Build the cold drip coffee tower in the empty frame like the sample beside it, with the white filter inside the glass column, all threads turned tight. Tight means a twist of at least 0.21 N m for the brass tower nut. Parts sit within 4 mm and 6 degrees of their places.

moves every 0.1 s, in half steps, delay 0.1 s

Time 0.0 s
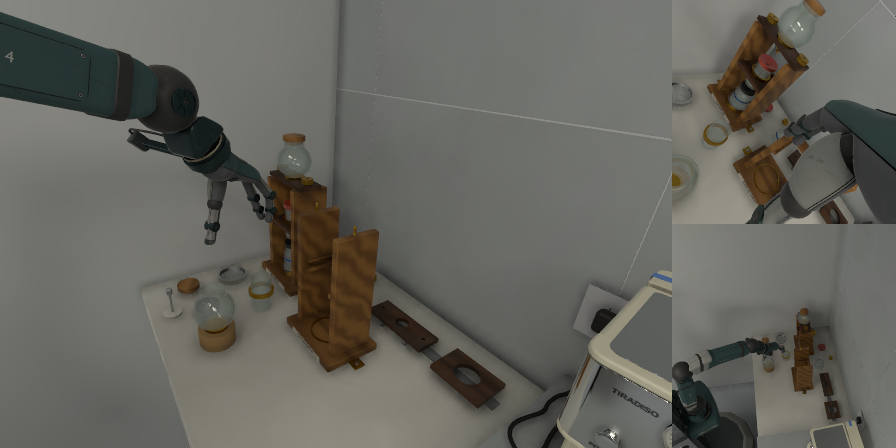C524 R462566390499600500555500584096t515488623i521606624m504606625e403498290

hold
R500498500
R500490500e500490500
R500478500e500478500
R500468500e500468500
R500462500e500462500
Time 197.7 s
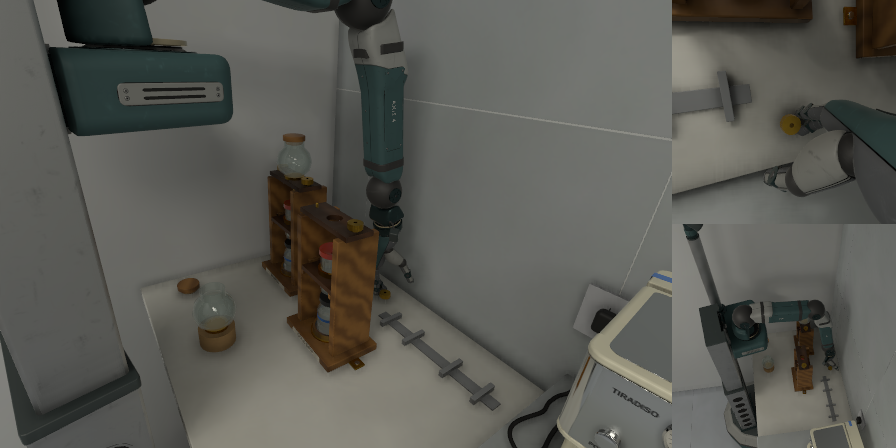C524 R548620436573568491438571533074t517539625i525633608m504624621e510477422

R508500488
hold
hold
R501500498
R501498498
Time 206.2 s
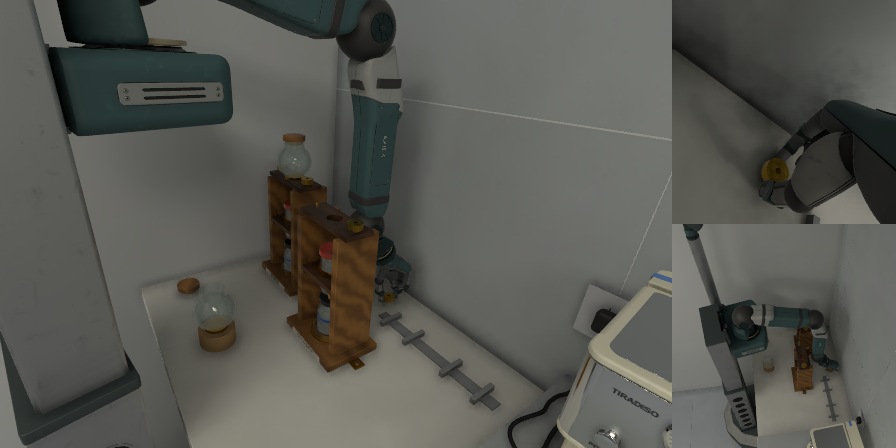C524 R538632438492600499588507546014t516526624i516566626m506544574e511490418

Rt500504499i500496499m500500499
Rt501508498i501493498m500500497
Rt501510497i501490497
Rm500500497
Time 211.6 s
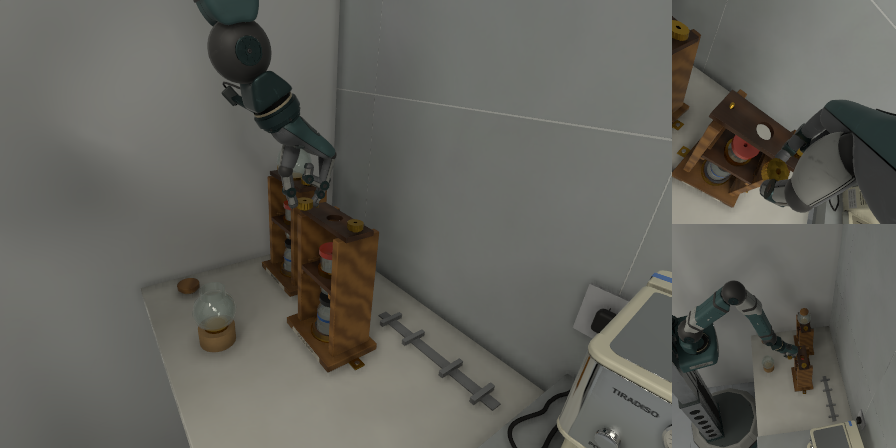C524 R489553391492600499589508545013t515528624i516565625m506545563e445415361

hold
R504502511500498500500
R504504521500496500500
R506506540500492500500
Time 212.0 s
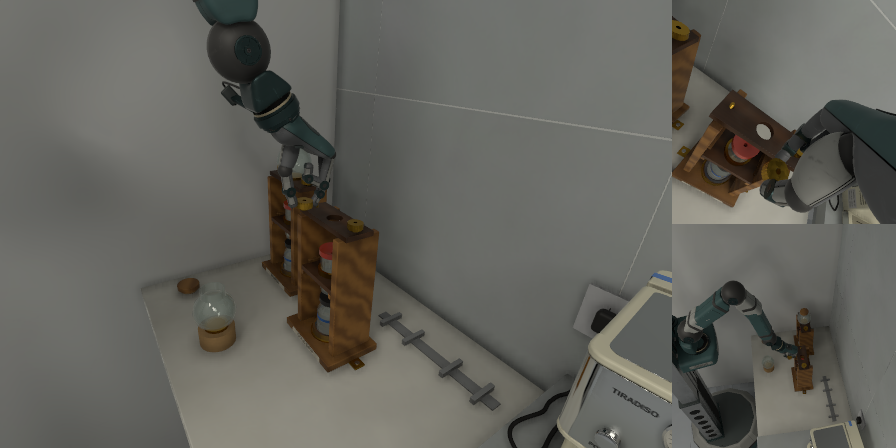C524 R490554393492600499588508546013t515528624i516565625m506545563e445416362

R510510557500490500500
R513514574500488500500t502510497
R514518581501486498500
R512518577501488498500
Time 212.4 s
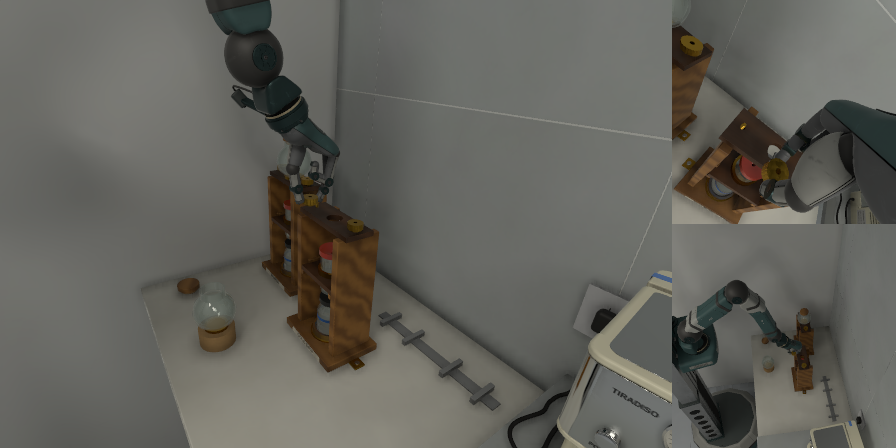C524 R492556405492600498585508553013t515528624i516565625m506545563e446421369

R507518567501490498500
R504514550500492500500
R501508533
R499504517
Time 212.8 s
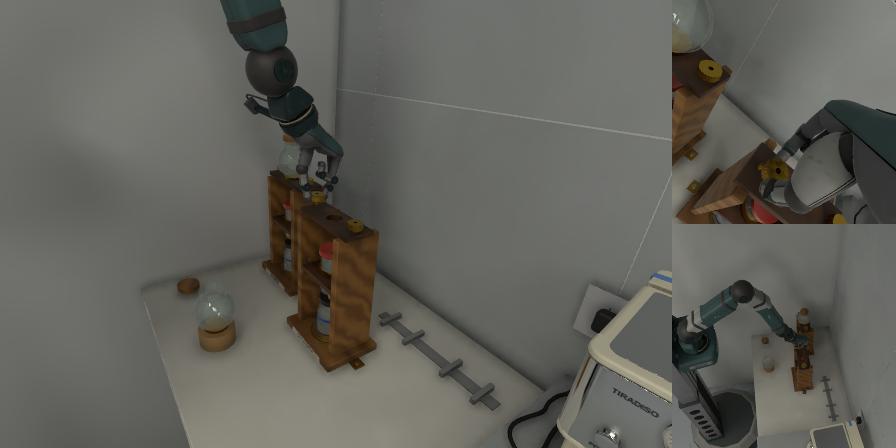C524 R494560417492600497581508558012t516528624i516565625m506545563e446426375

R499500506501500498500
R500500500501500498500
hold
hold
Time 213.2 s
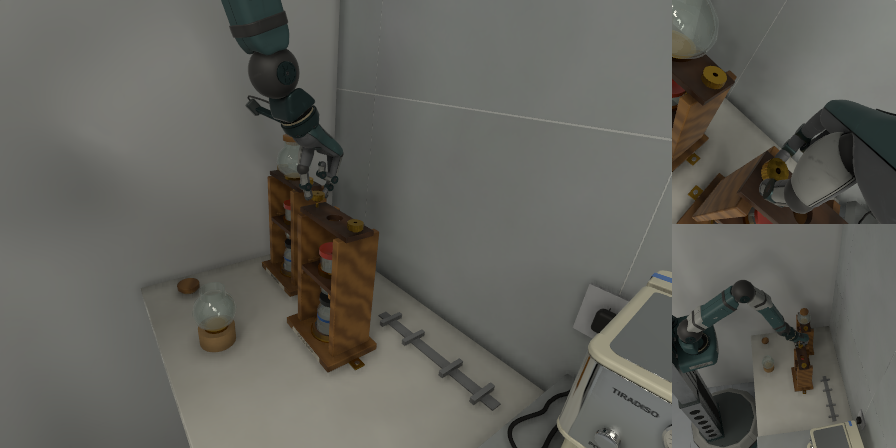C524 R494560418492600498580507559012t516528624i516565625m506545563e446426375

R500502500500498500500
R500504500
R500504500
R500504500
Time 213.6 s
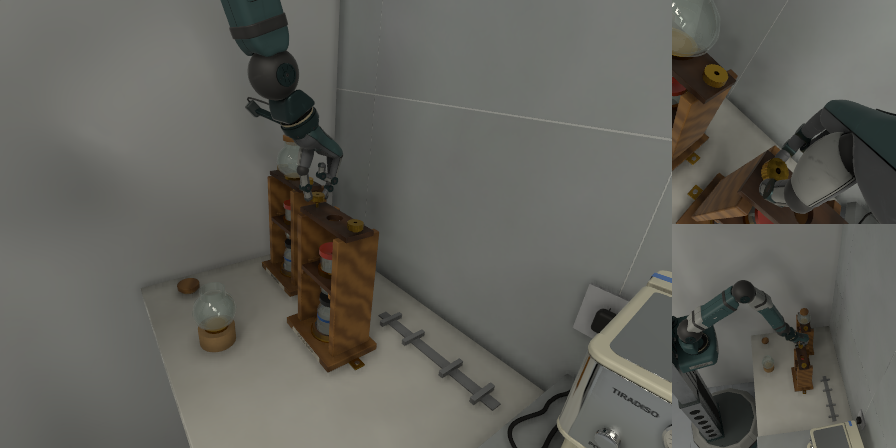C524 R494561418493600498580507559012t516528624i516565625m506545563e446427375

R500506500
R501506498
R501506498
R500504500
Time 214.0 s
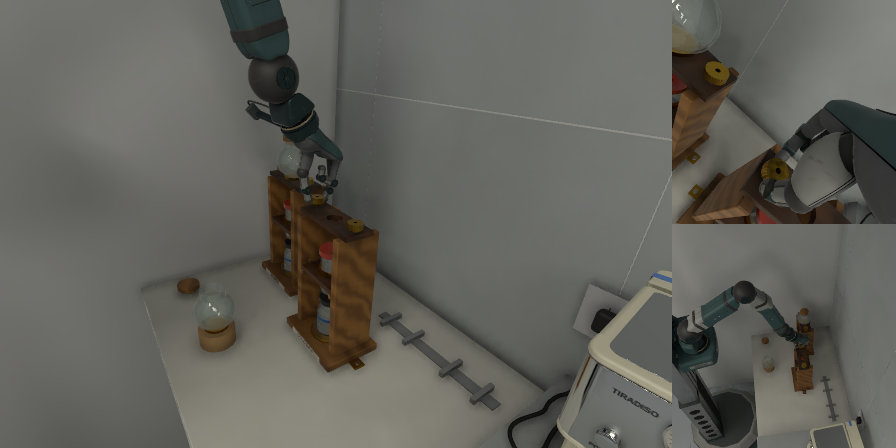C524 R494562418493600498580507559012t516528624i516565625m506545563e447428376

R500504500500498500500
R500504500
R500502500500500500500
hold
hold
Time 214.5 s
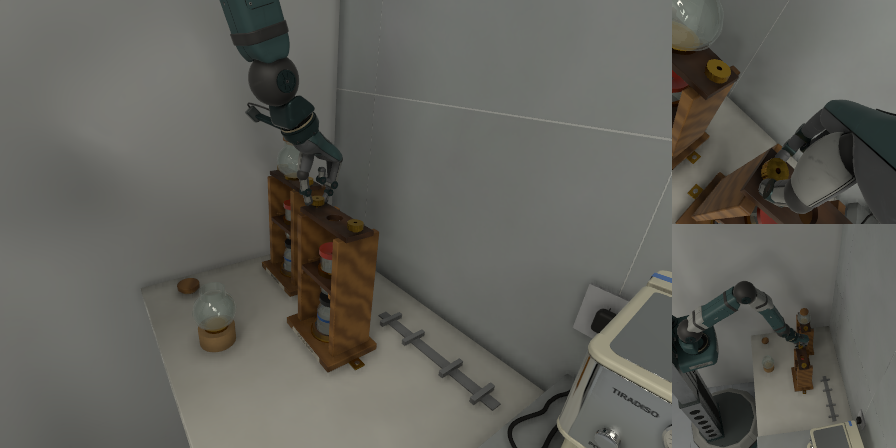C524 R494563419493600498580507560013t516527624i516565625m506545563e447428376

Rt500505499i500495499
R499500497501500498500t500501500i500500501
R491498491503496493500t500498500i500502500
R484498482504494486500t500497500i500503500
R488500468503498488500
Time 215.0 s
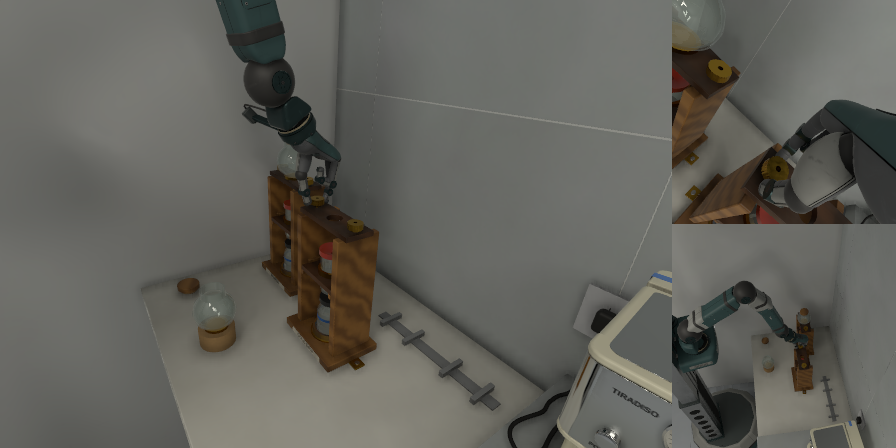C524 R492562417498600499579502562017t516526624i515572626m506545563e447428376

R500500461502504496500
R520502476500506500500i501492499
R535500500i501491498
R538500528i501497499m500499502
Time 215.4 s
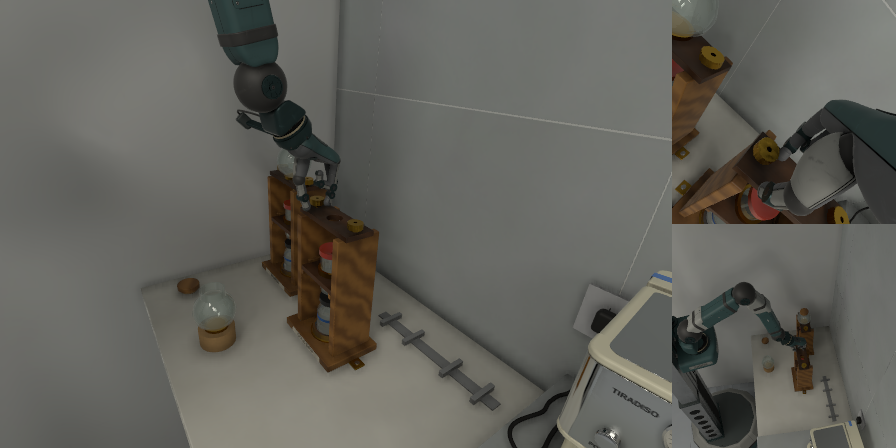C524 R495562413500600500580500560018t516524624i515569626m506545563e448427374

R526500540500498500500i500501500m500499506
R499500532500494500500i499503501m500498507
R477498523500492500500t500501500m500499507
R475500531500492500500t504503500m500500505
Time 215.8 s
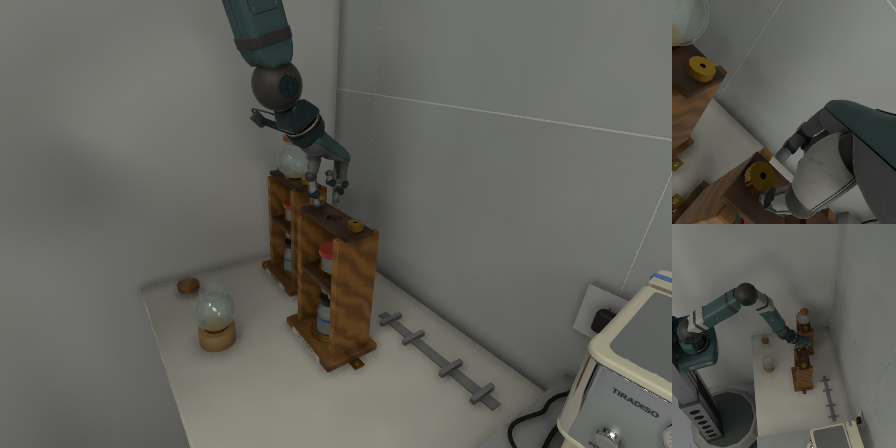C524 R497562419500600500578500562021t510520624i515570626m506543569e448429376

R479500541500492500500t507504500m500500502
R475500526500494500500t508508500m500501501
R465500500t506511500
R463500470t501505500m500500501
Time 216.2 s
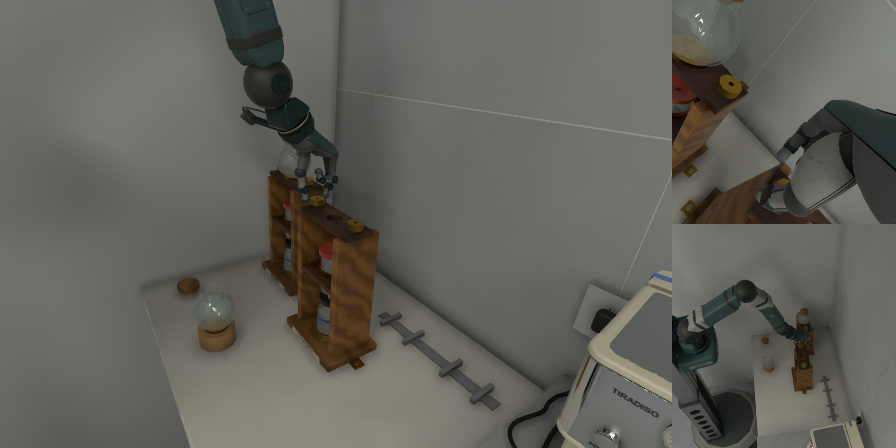C524 R492563424500600499575501566019t517523624i515570626m506543572e446429379

R474498460501502498500t498500500m500500502
R501500468501506498500
R523502477500508500500t498498500
R528502467499510502500i499497499m500500501
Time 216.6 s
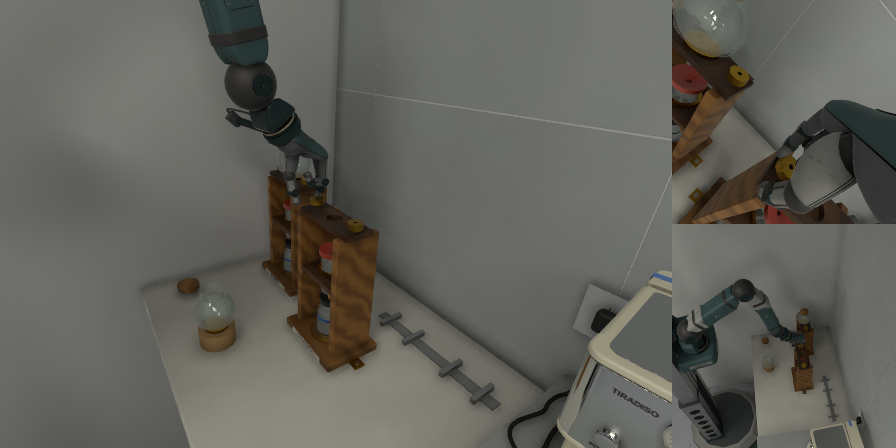C524 R490562418501600500577499564020t516524625i516574626m506543573e446427376

R520502454499510502500i499495499
R525500469499508502500i500492499
R534500498i501491499
R529500509500502500500i500497500
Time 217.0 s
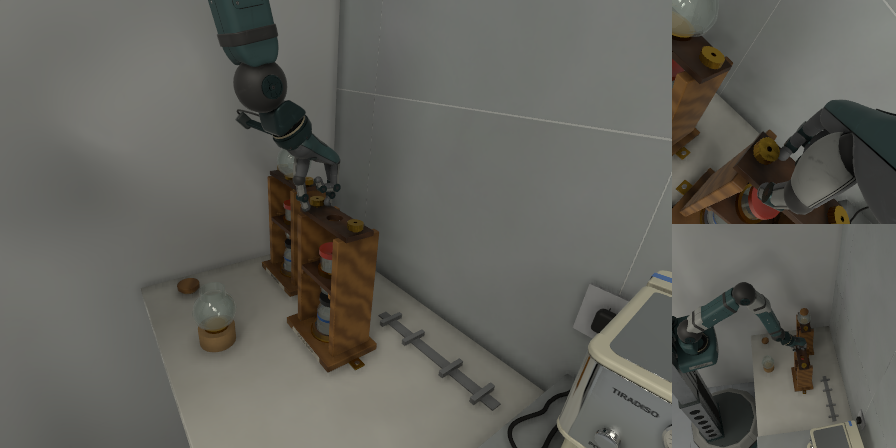C524 R495562413500600500581500559018t515524625i515569625m506543574e449428374

Ri500501500
hold
hold
R500500500
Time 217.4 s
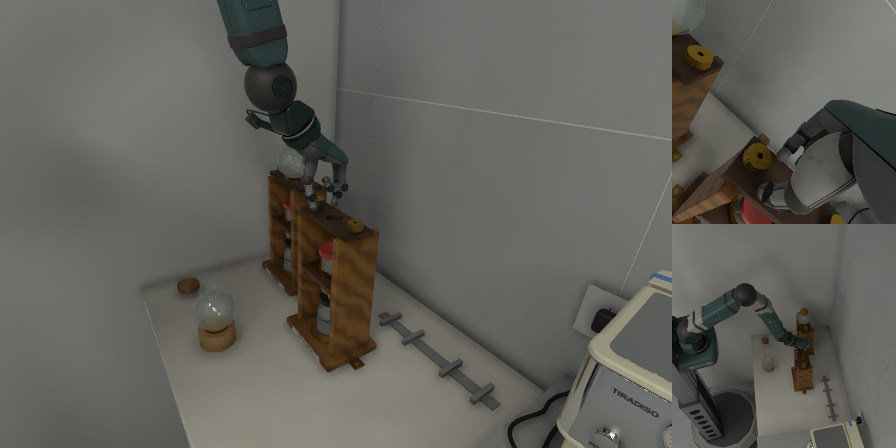C524 R497562413500600500581500559018t515524625i515570625m506543574e449428374

hold
R502502501
hold
R499500502
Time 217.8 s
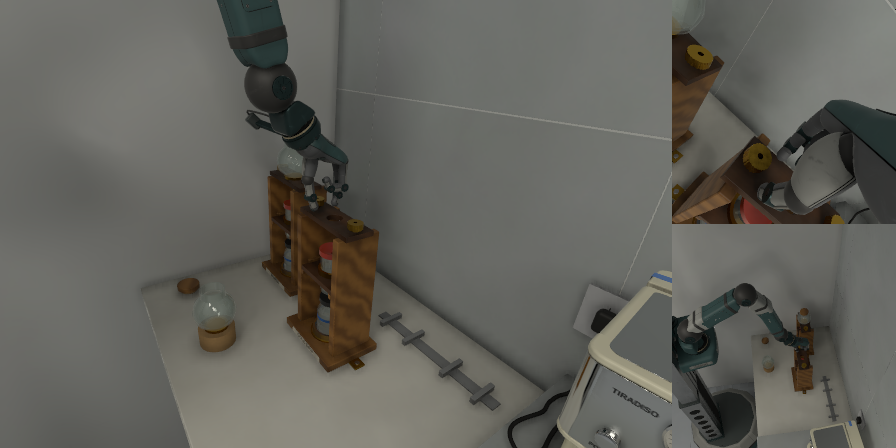C524 R497563414500600500581500559018t515524625i515570625m506543574e449428374

hold
hold
hold
R512500518500498500500
R517498536500496500500
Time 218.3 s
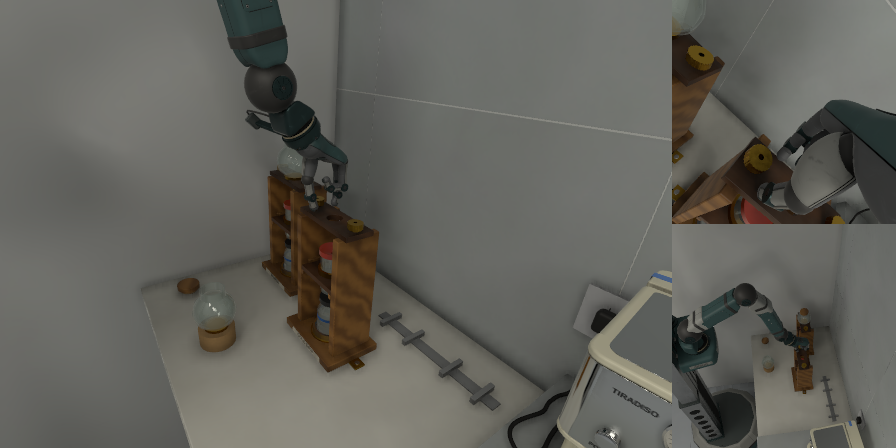C524 R497563414500600500581500559018t515524625i515570625m506543574e449429374

R498500534500494500500
R476500524500492500500
R474500530500492500500t505503500
R478500539500492500500t509505500
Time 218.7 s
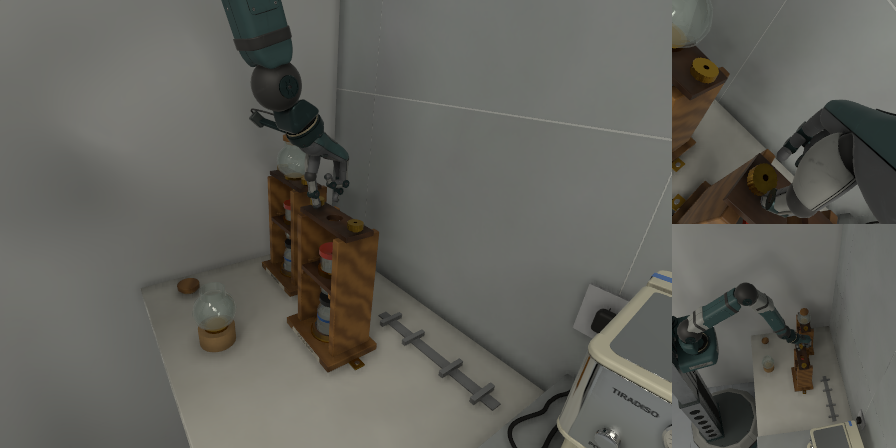C524 R496563420500600500578500563023t508518625i515570625m506543574e447430377

R475500526t510509499
R467500501503496499500t507511498
R465500471500500500500t501504499
R472498459500502500500t498500500
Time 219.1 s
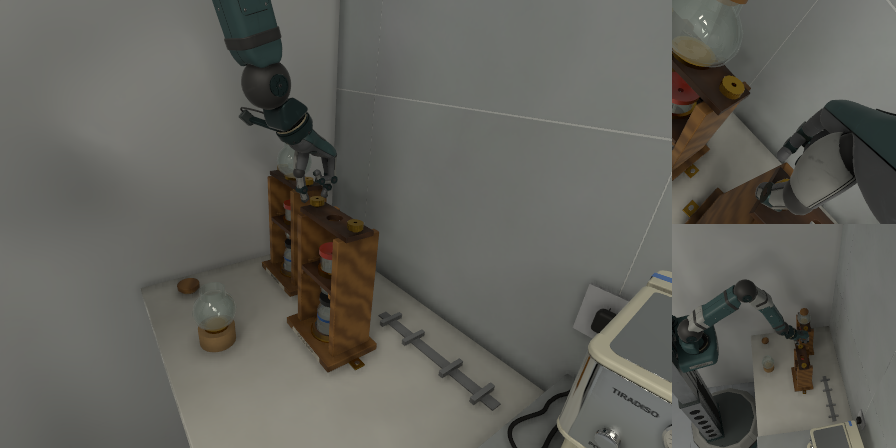C524 R491563424500600500575500566017t518524624i515570625m506543574e446429379

R499500467500506500500t497498501
R523502477500508500500
R528502467500510500500
R522502455499510502500
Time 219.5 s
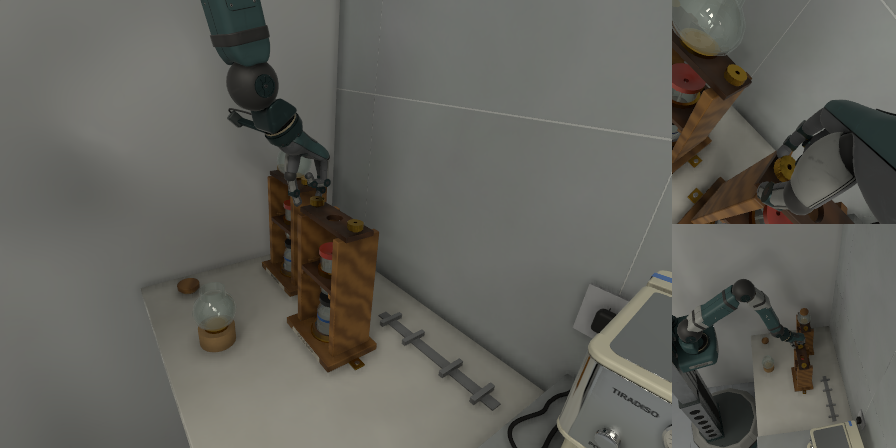C524 R491563418500600500578499563020t516524624i516574626m506543574e447427376

R526500470499508502500i499493499
R535500500i500491499
R539500526i500497500
R529502537500496500500i500500501
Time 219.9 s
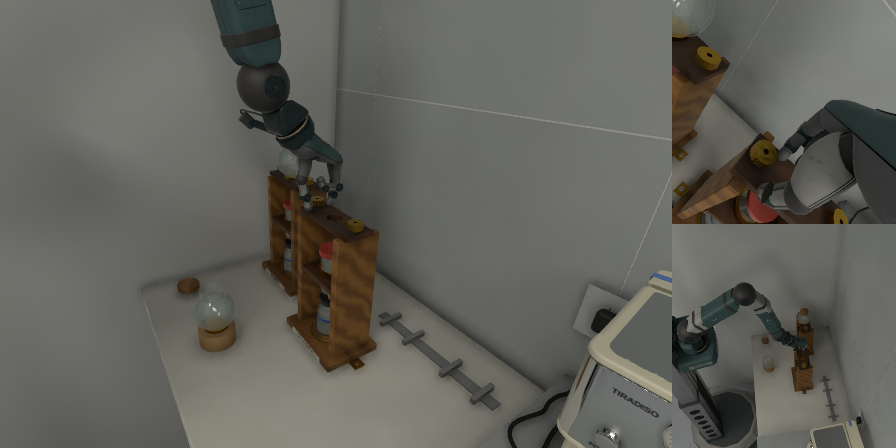C524 R496563413500600500581500559018t516523625i515570625m506543574e449428374

R501500531500494500500i500502500
R476498524501492498500i500501500
R473498532501492498500
R479500541500492500500t507505500
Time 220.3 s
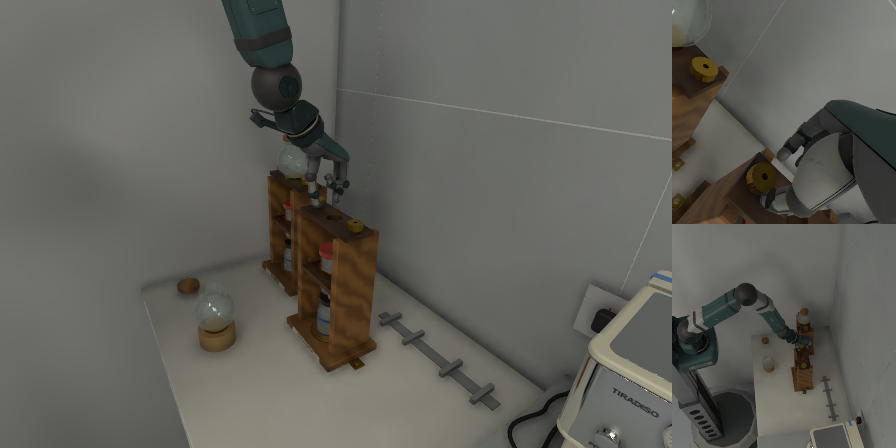C524 R496563420500600500578500563023t509519625i515570625m506543574e448430377

R475500526500494500500t508509499
R467500501t506511499
R463500470t502505499
R472498459500504500500t499500500
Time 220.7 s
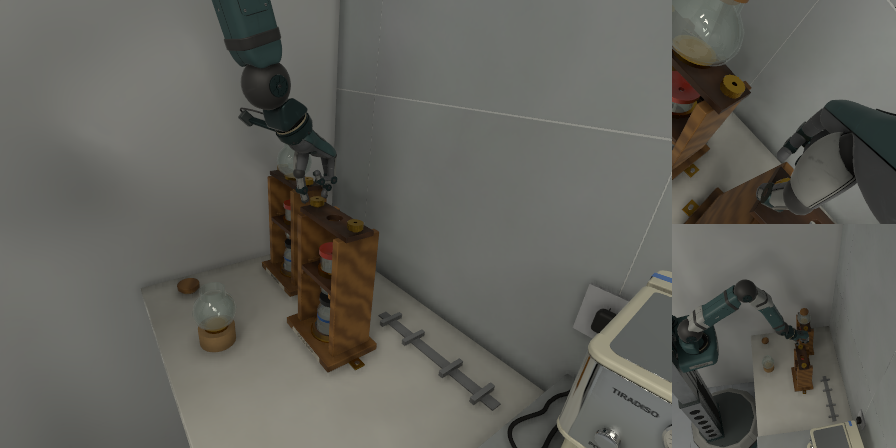C524 R490563423500600500575500566017t518525624i515570626m506543574e445428378

R499500467500506500500t497498500
R525502478500508500500
R529502469500510500500
R522500455499510502500i499495499
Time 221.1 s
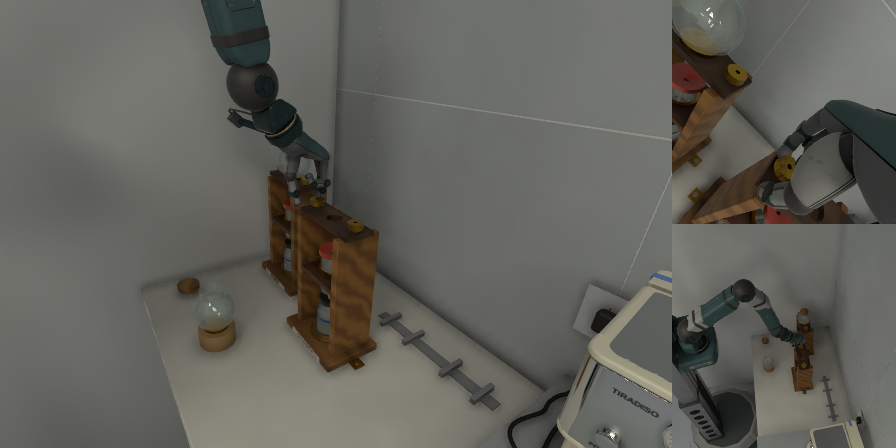C524 R491563418500600500578500563020t515524624i516575626m506543574e447428376

R525500469
R535500500500504500500i500492498
R538502528500500500500i500497499
R529500539500498500500i500501500
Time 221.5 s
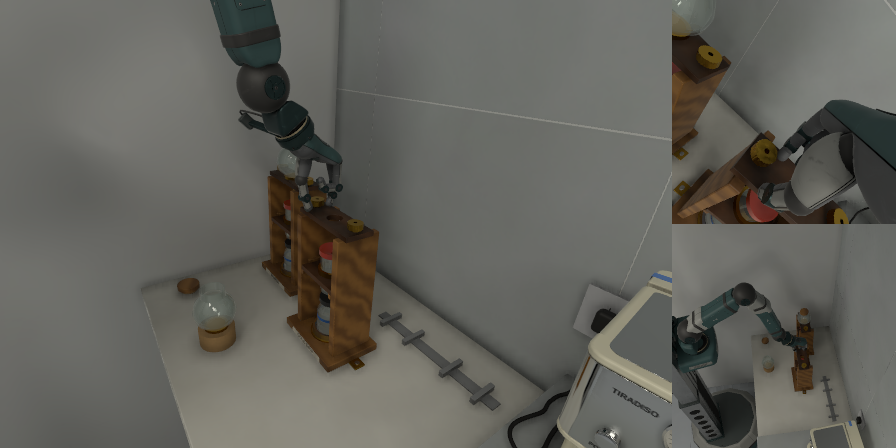C524 R497563414500600500581500559018t515524624i515569625m506543574e449429374

R501500531500494500500i500502501
R477498523501492498500t501501500
R473500532501492498500t505504500
R479500541500492500500t507505500
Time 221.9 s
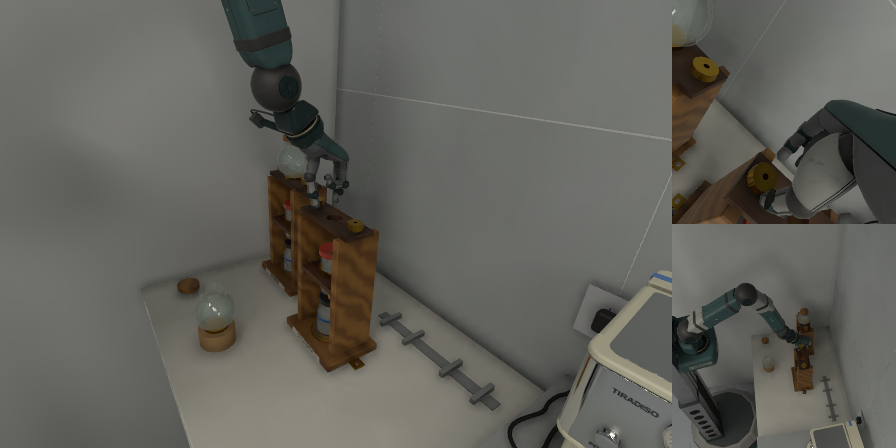C524 R496563420500600500578500563024t510519624i515571625m506543574e448430377

R478500525500494500500t508509500
R468498499t505511499
R462498472t501504500
R471498461500502500500t498500500
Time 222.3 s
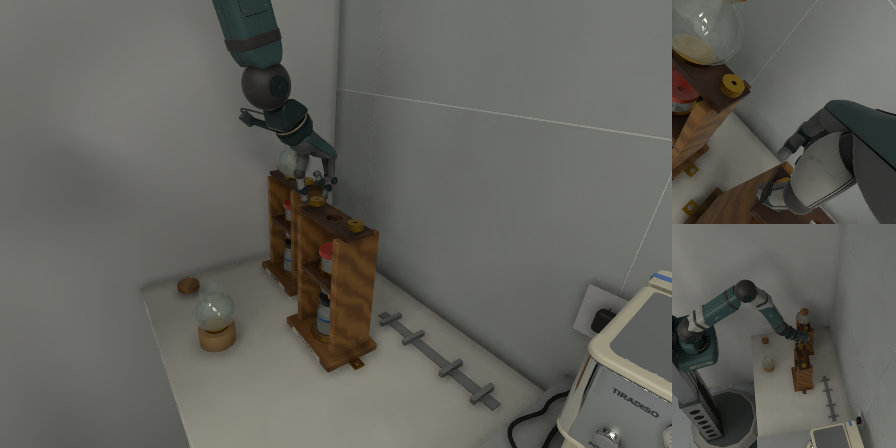C524 R490563423500600500575500566017t518525624i515571625m506543574e445428378

R499500467500506500500t498498500
R525502478500508500500t498498500
R530502467500510500500
R522502455500510500500i498495499
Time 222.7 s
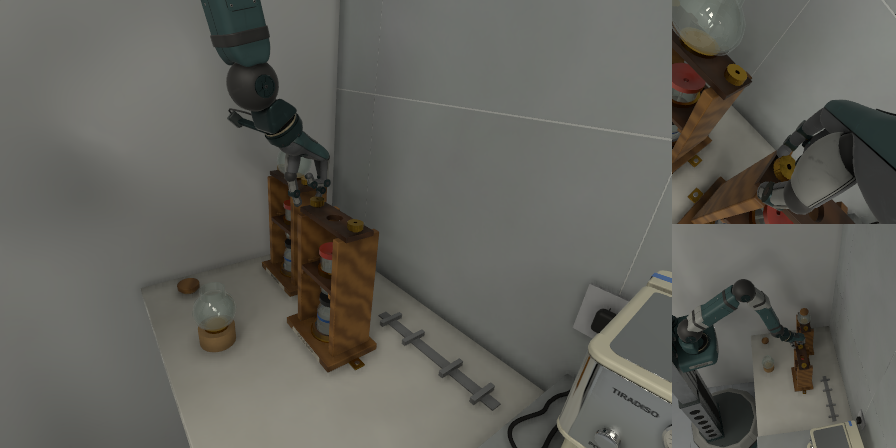C524 R491563418500600500578500563020t516524624i516574626m506543574e447428376

R525500469499508502500i499493499
R532500497i500492499
R529500509i501498500
hold
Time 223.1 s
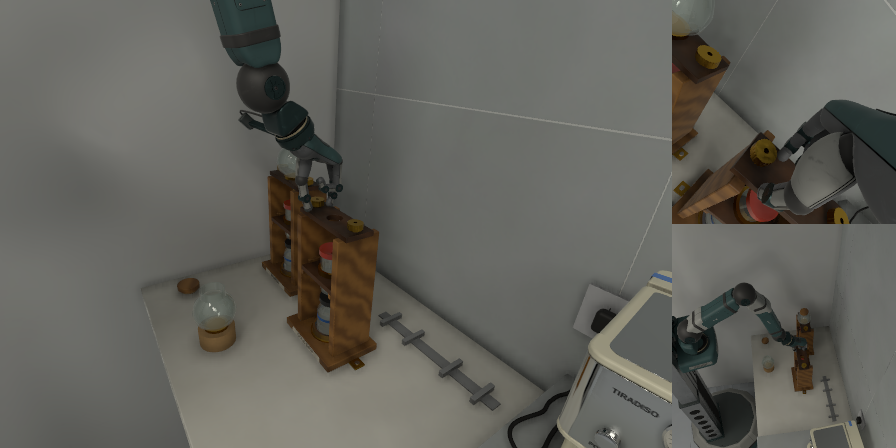C524 R495563413500600500581500559018t515523624i515570625m506543574e449428374

Ri500502500
hold
hold
hold
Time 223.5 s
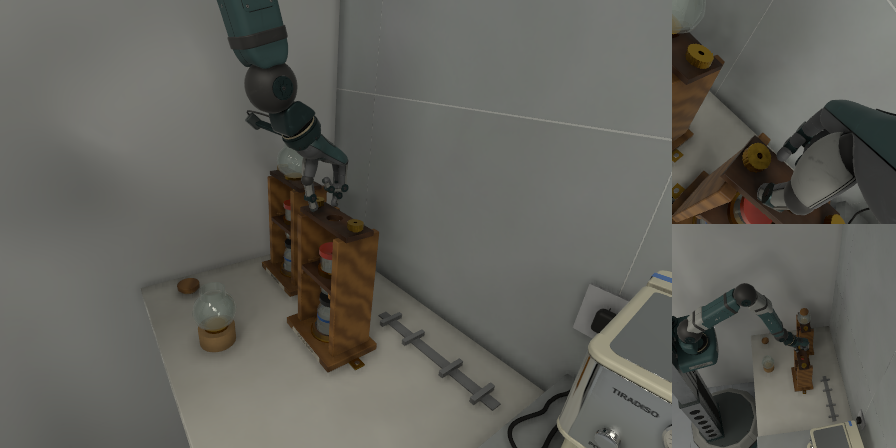C524 R497563413500600500581500559019t515523624i515570625m506543574e449429374

R511500520500498500500
R516500538500496500500
R498502534500494500500
R476500524501494498500
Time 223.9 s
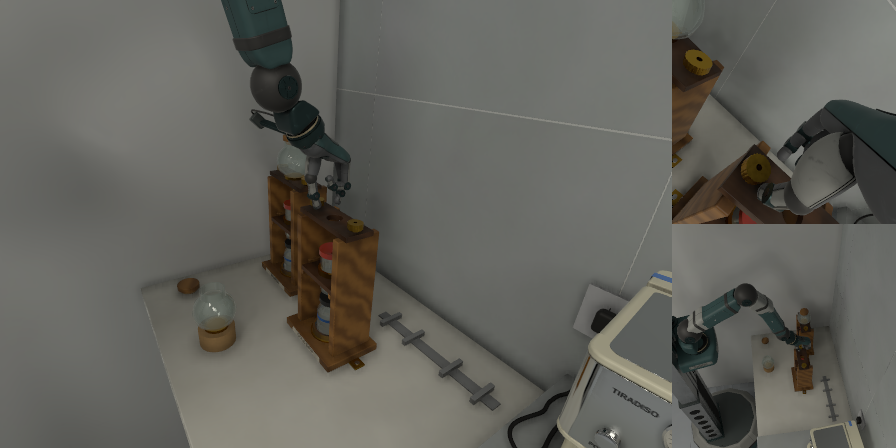C524 R499563418500600500579501561022t512520625i515571625m506543574e449430376

R475498532501492498500t505504500
R479500541500492500500t507506500
R475500526500494500500t508509499
R467500501t505512498
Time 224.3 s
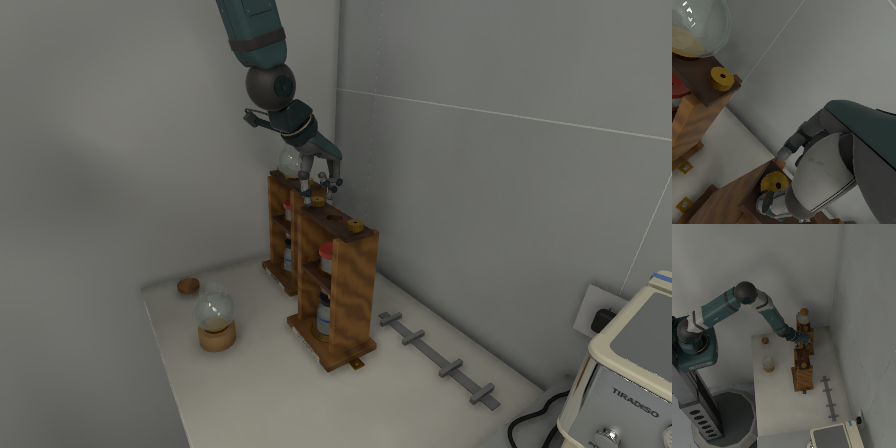C524 R494563424500600500576500565024t515518625i515571625m506543574e446430379

R465498471t501504499
R472498459500502500500t499499500
R499500467500506500500
R525502478500508500500t498498501
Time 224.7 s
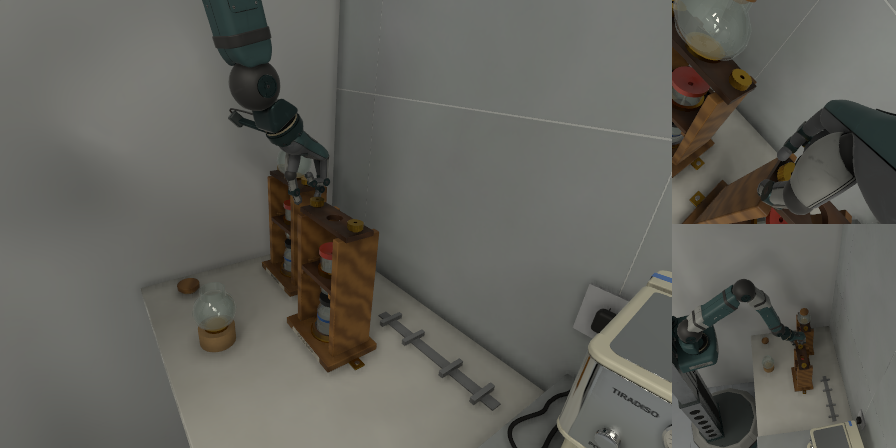C524 R488563419500600500576500565017t517526624i515571625m506543574e445428378

R530502467500510500500i499497500
R522502455500510500500
R525500469500508500500i500493499
R535500500i500493499
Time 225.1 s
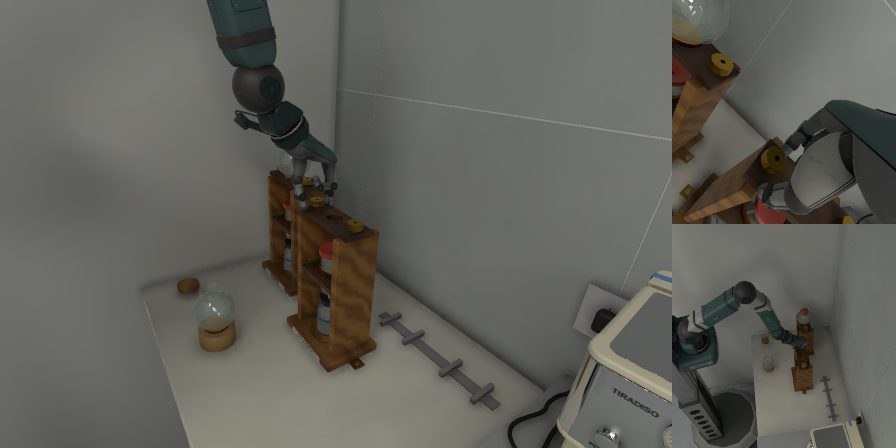C524 R493563414500600500579500561021t515523625i515575626m506543574e448428375

R538500528i500497500
R529502539499496502500i500501500
R501500531500494500500
R477498523501492498500
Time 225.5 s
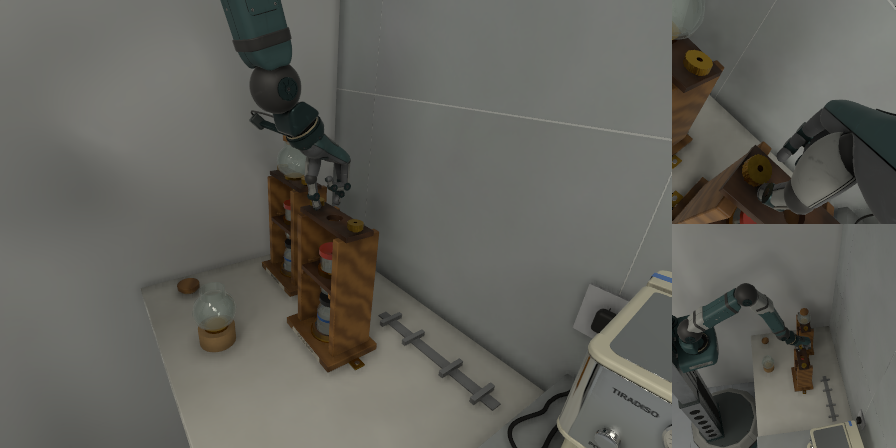C524 R499563418499600500580501561021t513520625i515569625m506543574e449430376

R473498532501492498500t504504499
R479500541500492500500t507505499
R477500527500494500500t509508499
R467500501t506511499
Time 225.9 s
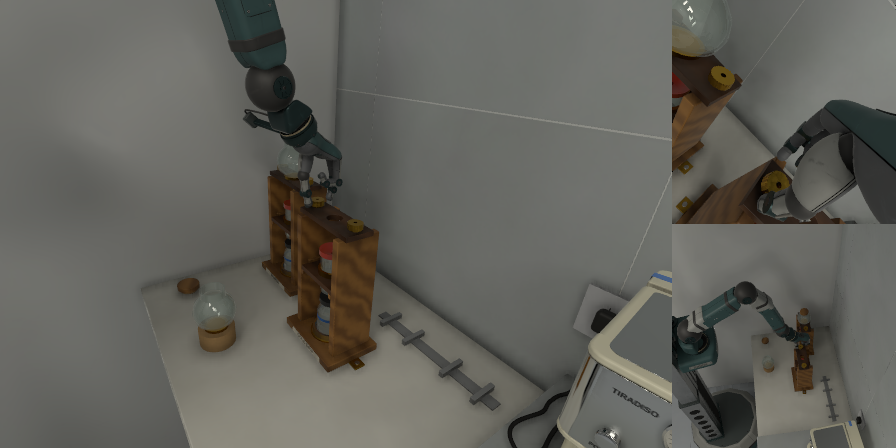C524 R494563424500600500576500565024t515518625i515570625m506543574e446430379

R464498473t502505499
R471498461500504500500t498500500
R499500467500506500500
R526502476500508500500t498498501
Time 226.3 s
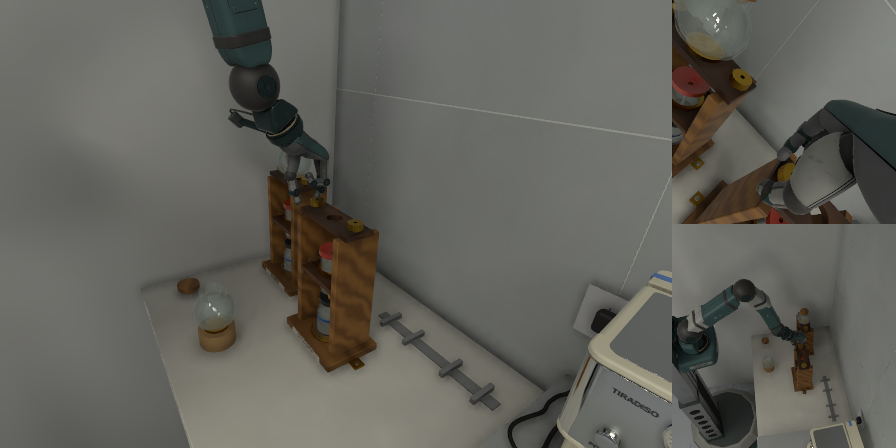C524 R488563420500600500576500565016t518526624i515570625m506543574e445428378

R529502469500510500500i499498500
R521500457500510500500i499496500
R525500469i499493499
R535500500500504500500i500492499
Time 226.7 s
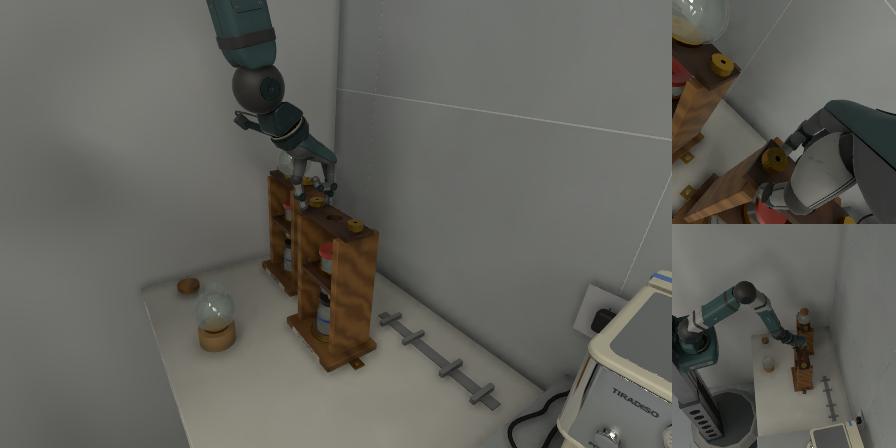C524 R493563414500600501579500561021t516523625i515575626m506543574e448428375

R538500528499500502500i500497500
R529500539i500501500
R500500530500494500500
R477498523501492498500
